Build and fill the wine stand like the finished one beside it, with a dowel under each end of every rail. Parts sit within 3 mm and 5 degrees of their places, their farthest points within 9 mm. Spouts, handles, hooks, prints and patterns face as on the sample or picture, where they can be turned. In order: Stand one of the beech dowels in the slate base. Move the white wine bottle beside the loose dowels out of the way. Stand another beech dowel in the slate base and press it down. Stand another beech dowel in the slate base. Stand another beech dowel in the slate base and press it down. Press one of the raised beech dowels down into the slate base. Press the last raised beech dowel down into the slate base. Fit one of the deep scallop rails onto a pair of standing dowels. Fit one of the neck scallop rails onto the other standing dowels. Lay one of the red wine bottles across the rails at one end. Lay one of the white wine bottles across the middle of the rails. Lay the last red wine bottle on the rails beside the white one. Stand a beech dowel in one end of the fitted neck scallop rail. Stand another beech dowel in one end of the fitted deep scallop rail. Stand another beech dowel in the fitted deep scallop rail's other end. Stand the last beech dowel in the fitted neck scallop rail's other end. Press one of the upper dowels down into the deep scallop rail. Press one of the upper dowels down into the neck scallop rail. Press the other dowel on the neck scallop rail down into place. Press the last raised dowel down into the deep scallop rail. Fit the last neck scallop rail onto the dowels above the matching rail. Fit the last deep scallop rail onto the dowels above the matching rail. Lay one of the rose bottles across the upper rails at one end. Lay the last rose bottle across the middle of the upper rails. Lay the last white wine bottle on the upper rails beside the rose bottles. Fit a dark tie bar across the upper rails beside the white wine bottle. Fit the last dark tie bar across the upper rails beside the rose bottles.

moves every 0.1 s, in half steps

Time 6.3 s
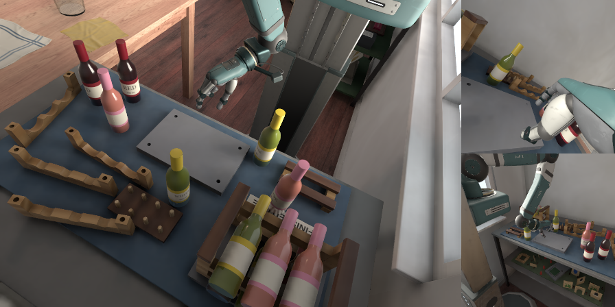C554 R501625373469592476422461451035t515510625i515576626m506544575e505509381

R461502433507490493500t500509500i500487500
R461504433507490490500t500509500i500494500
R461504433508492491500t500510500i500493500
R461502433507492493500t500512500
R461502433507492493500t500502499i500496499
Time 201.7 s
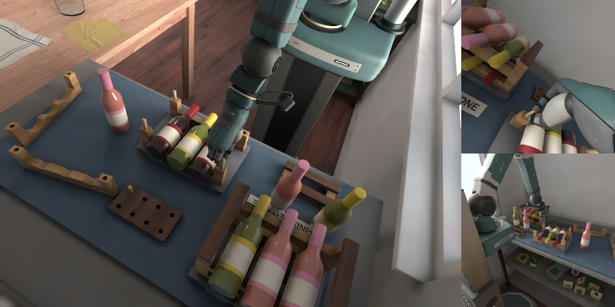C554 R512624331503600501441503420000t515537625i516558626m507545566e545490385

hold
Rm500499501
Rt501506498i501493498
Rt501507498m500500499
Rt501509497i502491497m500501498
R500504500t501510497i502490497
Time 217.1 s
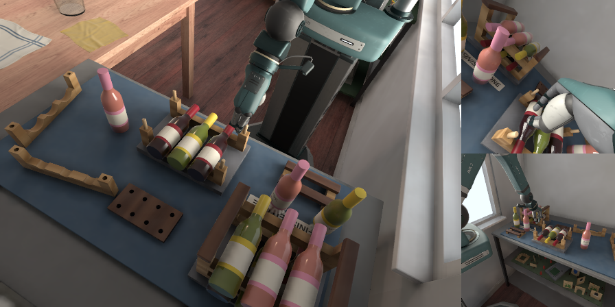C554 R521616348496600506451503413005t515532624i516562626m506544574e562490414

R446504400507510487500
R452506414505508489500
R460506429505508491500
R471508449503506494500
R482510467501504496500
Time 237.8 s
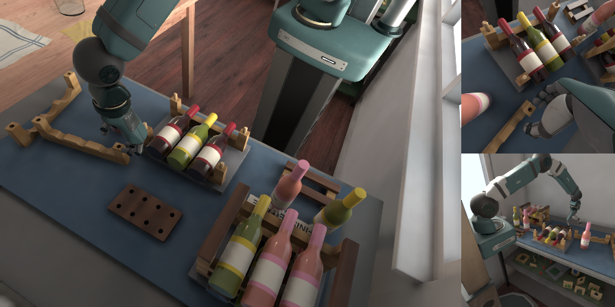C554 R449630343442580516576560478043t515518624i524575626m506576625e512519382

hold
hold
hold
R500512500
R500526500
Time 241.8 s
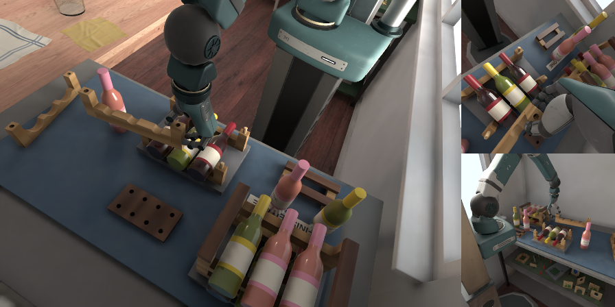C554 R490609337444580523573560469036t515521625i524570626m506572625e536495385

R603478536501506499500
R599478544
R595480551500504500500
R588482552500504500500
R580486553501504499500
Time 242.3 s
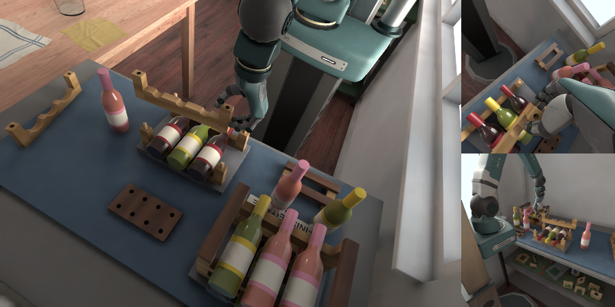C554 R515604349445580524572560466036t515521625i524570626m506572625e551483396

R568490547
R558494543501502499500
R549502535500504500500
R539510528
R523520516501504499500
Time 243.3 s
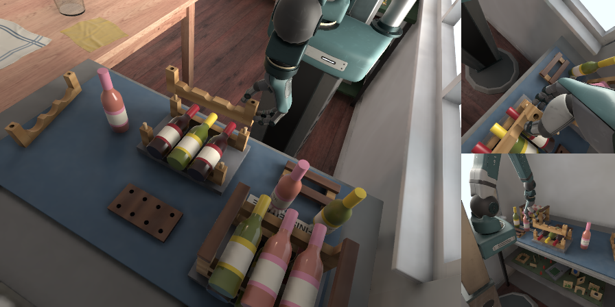C554 R528609359447580528571560463036t515521625i524570626m506572625e557479401

R500508500
R500508500
R500510500
R500508500
R500504500
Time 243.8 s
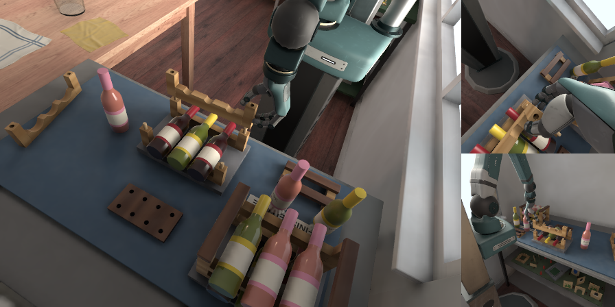C554 R528611359447580528571560463036t515521625i524570626m506572625e556480399

hold
hold
hold
R500502500500502500500
R500502500500506500500
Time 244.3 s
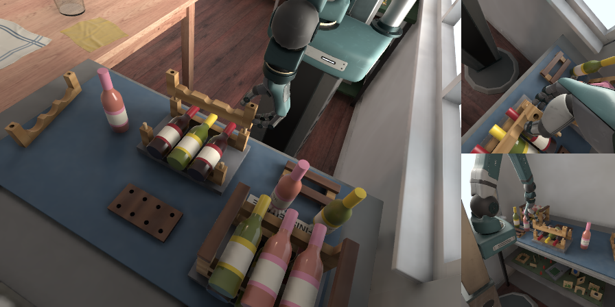C554 R528612359447580528571560463036t515521625i524570626m506572625e556480399

R499502501500506500500
R499502501500506500500
hold
hold
R500500500
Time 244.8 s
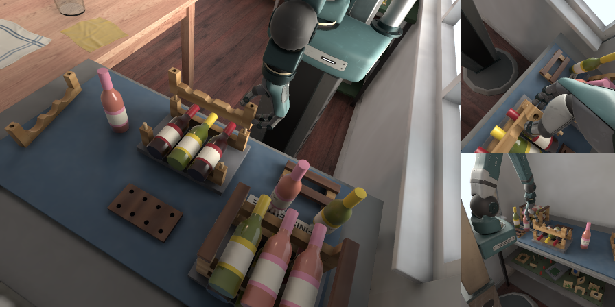C554 R528612359448580530569560460036t515521625i524570626m506572625e556481398

hold
hold
R500502500
R500506500500498500500
R500508500
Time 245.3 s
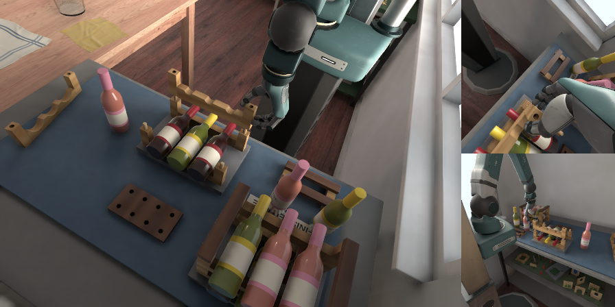C554 R528613359448580529570560461036t515521625i524570626m506572625e555481398

R501506501
R501504501
R500504500
R500508500
R500510500
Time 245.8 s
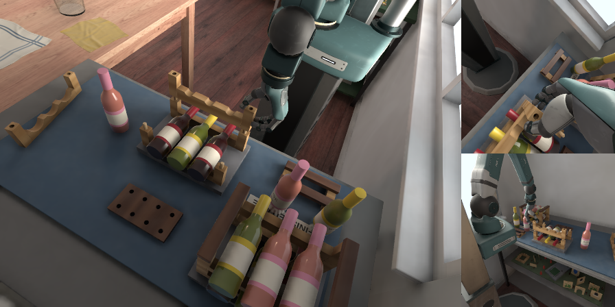C554 R528615359448580530570560461035t515521625i524570626m506572625e555482396

R500510500
R500510500
hold
R500504500
hold
hold
R500500500
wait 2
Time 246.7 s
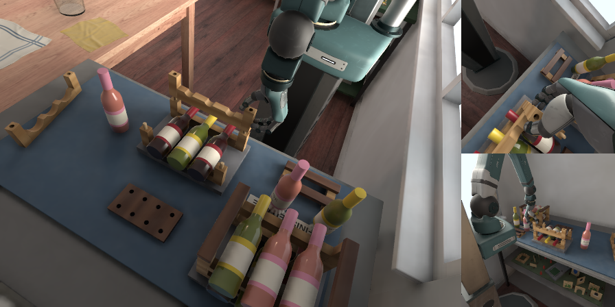C554 R528616359448580529570560461036t515520625i524570625m506571625e554482395

hold
R500500500
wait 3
Rt501503500i499499500
R500502500t500501500i500499500
Rt500499500i500501500m500501500
Rt500497500i500504500m500504500
Rt500497500i500504500
Rm500502500
Rt500499500i500503500m500501500
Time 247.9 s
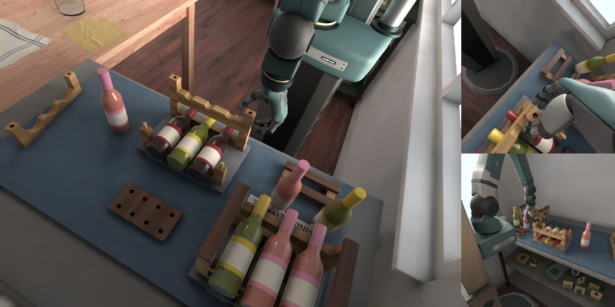C554 R529616359448580529570560461043t515516625i524574626m506575625e554482395

Rt500501500
Rm500501501
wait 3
R499486501
R499470501
R500454500497508500500
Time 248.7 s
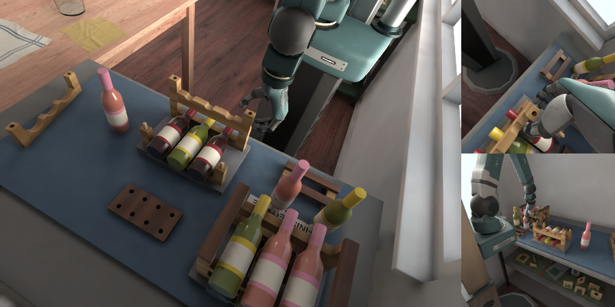C554 R528613359447580529570560461043t515517625i524576626m506576626e555481397

R499446499494516503500t500507500i500494500m500494500
R492454500490534505500t500513500i500488500m500488500
R482470502487550505500t500513500i500488500m500488500
R473490502485560505500t500511497i499495498m500495498
R466504504483562503500t500504500i500496500m500497500
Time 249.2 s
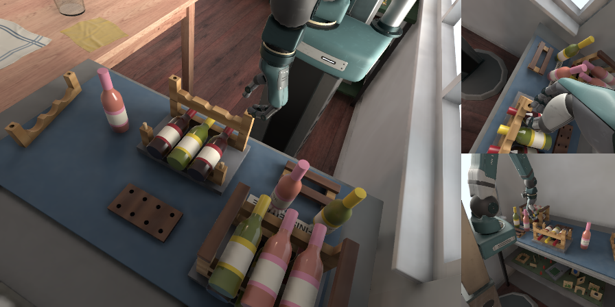C554 R526604360456581538551557436018t515531624i524564625m506564625e558477406

R461510507483562503500t501511497i499494499m500494498
R456514508484562502500t502522492i499487497m499487496
R457514511483562501500t500504499i500497499m500497499
R457514511482562502500t499491503i501504501m500504502
R457514514480560501500m501507503
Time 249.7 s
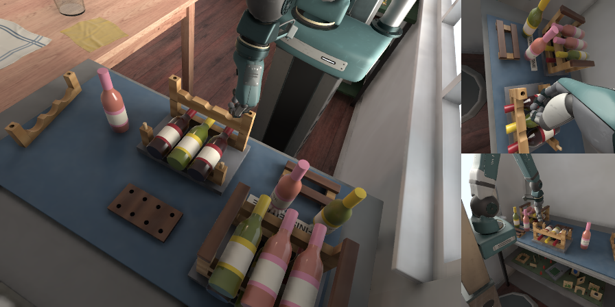C554 R516608362479587544506546411003t516540622i523558624m506558624e554478407

R457516517480560501500
R457516517480560501500
R454514517477560501500
R455514518477558501500t500499500
R454516520477558501500
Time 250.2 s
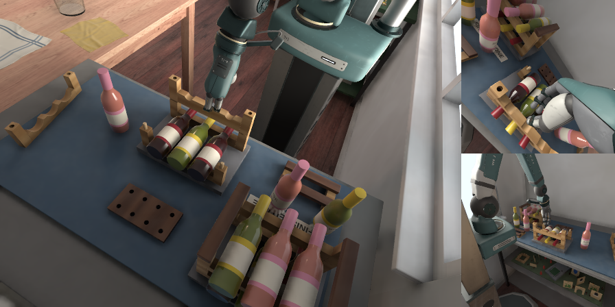C554 R506612365500595532457529414015t515532625i524562625m507562625e549479408

R454516520476558499500
R458516521476554499500
R474518522479546499500
R487522520483536501500
R498530514489522500500
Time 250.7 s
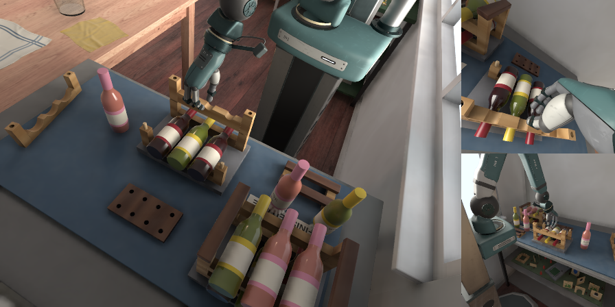C554 R499617369511599511424515437016t515531625i524562625m507562625e543481408

R500536508
R500534503
R500526503500500500500
R501514501
R501508501
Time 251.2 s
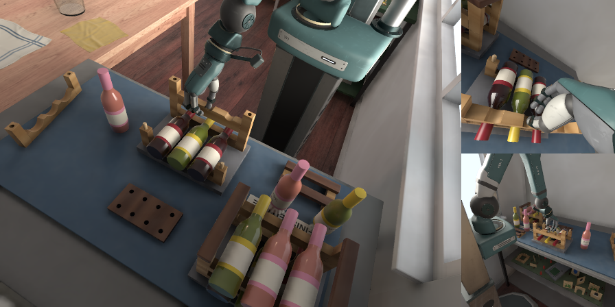C554 R499623370511599508421514440015t515532624i524562625m507562625e537484404

hold
hold
R500494500
R500478500500502500500t499494500i500506500m500506500
R496454499497508497500t499486500i500514500m500514500
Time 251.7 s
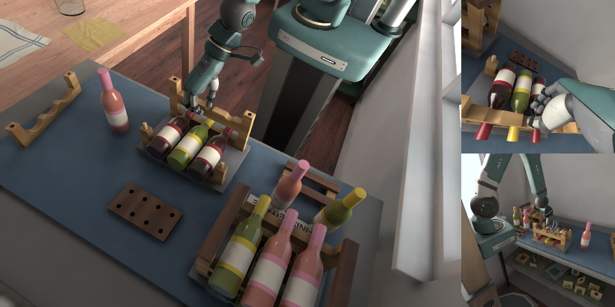C554 R499621370512599509421514440018t515530625i524563625m507563625e539483406

R489438498494518492500t500487500
R468442502492536485500
R447458513491550480500
R430478522492558479500t500499500
R422494528491560480500
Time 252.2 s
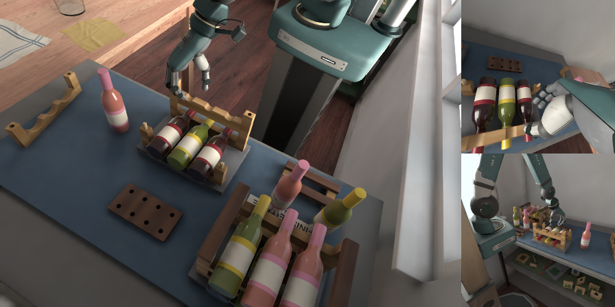C554 R490610371525597496408522468043t515518625i524576625m507576625e543479413

R415506535490560482500
R411514540491560483500
R408518543491560483500
R408520543491560483500
R407522544491562483500
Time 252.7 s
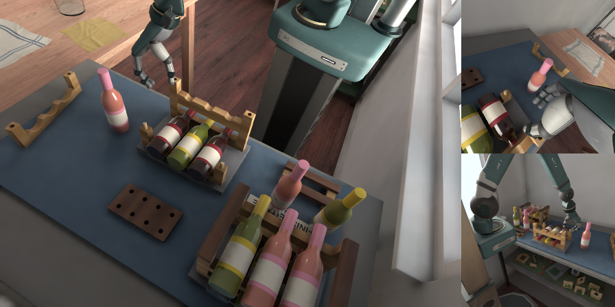C554 R468612379532591472409537517043t515517625i524576625m507576625e529486413

R404522544491562486500
R402522546491562486500
R402520546492560485500
R402520546492560485500
R402522543493560488500
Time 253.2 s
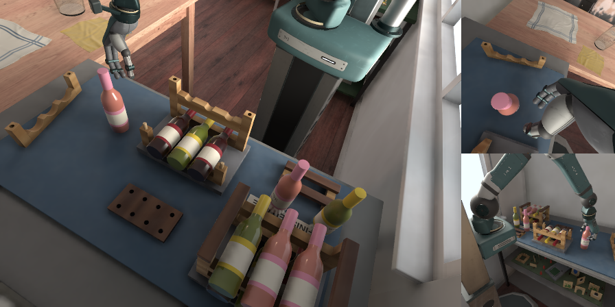C554 R443618389523584451436551557043t515517625i524576625m507576625e513497416

R402522543493560488500
R402522543495560487500
R402520543495558487500
R405520540495558487500
R405522537497558489500
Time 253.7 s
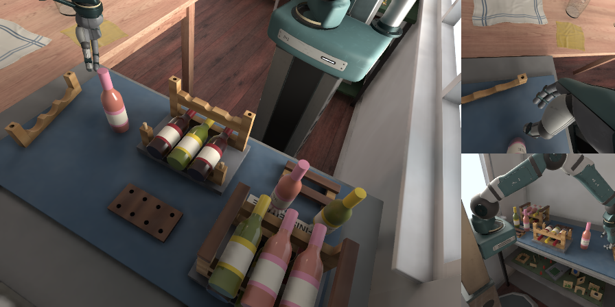C554 R417623399503580440480560578043t515517625i524576625m507576625e498515420

R408524534497556489500
R419524531498548490500
R436522525500540492500
R458520515500530494500
R478520506500520497500
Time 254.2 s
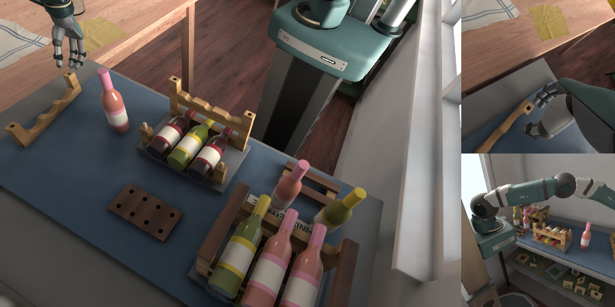C554 R398629406487580441517560578043t515517625i524576625m507576625e488541422

R492512500500510500500
hold
hold
R500512500
R501524499
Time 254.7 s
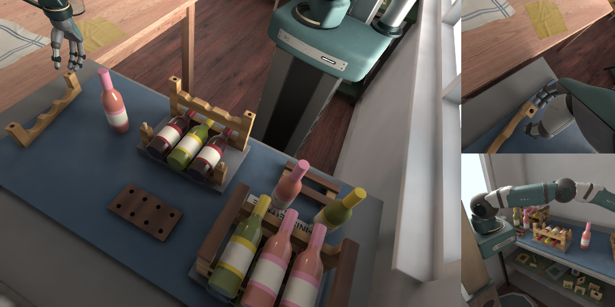C554 R397631406484580442520560577043t515517625i524576625m507576625e487545422

R501538499
R500544500
R500540500
R500530500
R500516500
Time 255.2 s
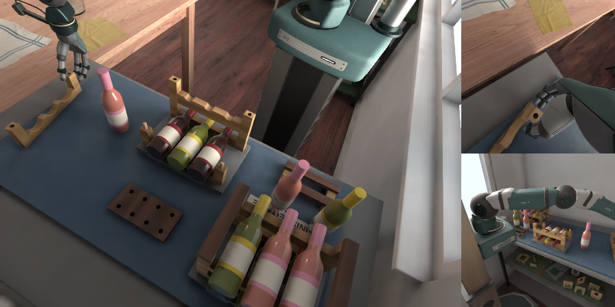C554 R398641406485580442520560577043t515517625i524576625m507576625e486551422

hold
hold
hold
Rt500506500i500496500m500495500
hold
Rt500506500i500496500m500495500
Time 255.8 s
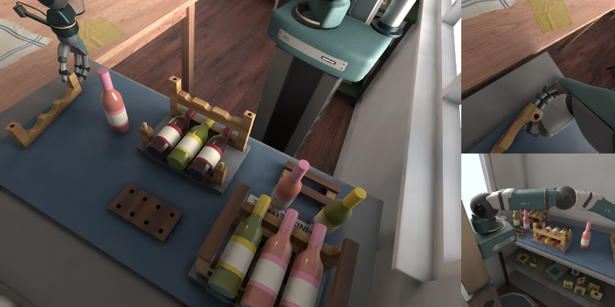C554 R397642406484580442520560577036t515521625i524572625m507572625e486552422

Rt500500499i500496500m500495500
Rt500499500i500496500m500499500
Rt500503499i499500500
Rt500506499i500501500m500499499
hold
hold
Ri500499500
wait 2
R500492500
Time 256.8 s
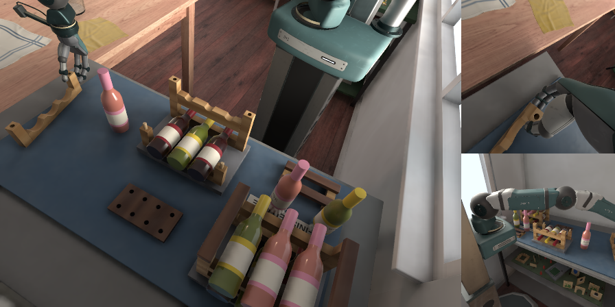C554 R397642406484580442520560577035t515522624i524572625m507572625e486552422

R500484500
R500474500
R500466500500496500500
R500456500500492500500
R500444497500488500500
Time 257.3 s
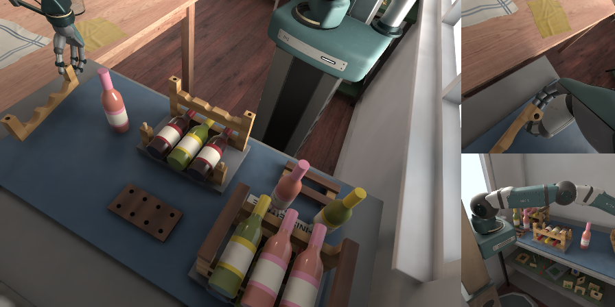C554 R397633406486580441518560578035t515522624i524572625m507572625e487547422

R501434487500484500500
R502428477500478500500
R506428456500472500500
R509434437500466500500
R517442417500462500500
